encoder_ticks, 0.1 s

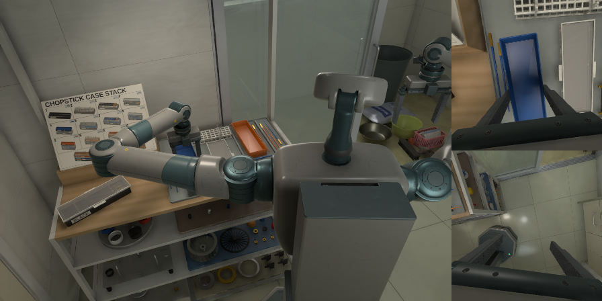R joints 133 65 -112 117 -66 98 -130, 469 -378 278, 0 0 -100, 0 -100 0, 128. L joints 96 82 -98 117 -91 87 58, 463 497 76, 1 1 -100, 39 -92 0, 85. Torso joints 649. Base. Camera -570 186 951, 78 11 -61, 8 -99 -7
3561,2787,778,3381,1292,3163,574,128,3136,2983,938,3379,1010,3042,2708,85,649,0,0,2048

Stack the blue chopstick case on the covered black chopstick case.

3561,2787,778,3380,1292,3163,574,128,3160,3108,976,3432,1032,3101,2494,75,649,0,0,2048
